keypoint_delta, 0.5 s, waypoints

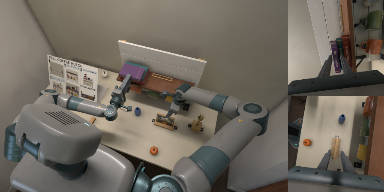R 135 1021 563, -20 98 7, 35 0 94, 40. L -109 877 726, 35 0 94, 0 100 0, 33. Base. Camera 1200, -2 83 56, 100 2 0

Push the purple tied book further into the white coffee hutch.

R500500500 L497480493501499501500499501 B500500500
